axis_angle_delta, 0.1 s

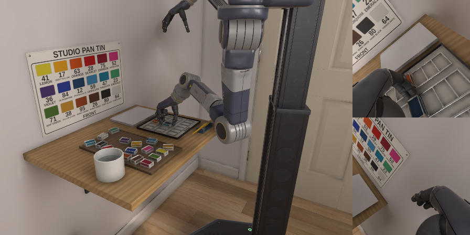R 366 -383 409, 0 0 -100, 100 0 0, 96, tips 15 -12 123, 21 106 124, 4 106 125, -13 107 122, -28 104 102. L 356 -120 28, 2 -1 -100, -94 35 -2, 43, tips 15 -17 124, 24 -75 125, 7 -75 125, -10 -42 56, -22 -42 51. Base. Camera 117 965 495, 17 -91 -37, -98 -18 0

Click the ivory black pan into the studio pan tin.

right position: 0.0 0.0 0.0
left position: 0.1 0.1 1.4; gripper: 4.4; thumb: 0.0 0.1 0.0; index: 0.0 -0.1 0.0; middle: 0.0 -0.1 0.0; ring: 0.0 0.0 0.0; little: 0.1 0.1 0.1
base: 0.0 0.0 0.0
